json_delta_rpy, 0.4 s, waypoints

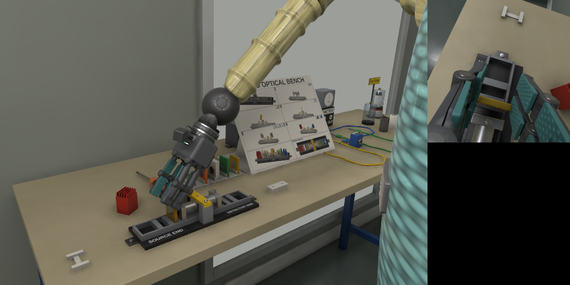R 607 -256 87, 29 56 -78, 89 -46 0, 39. Camera 213 299 433, 43 -85 -32, -89 -45 0

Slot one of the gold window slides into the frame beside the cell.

{"arm": {"position": {"x": 1.0, "y": -0.3, "z": -10.4}, "rotation": {"roll": 0.0, "pitch": -0.1, "yaw": 0.0}, "grip": 0.28}}
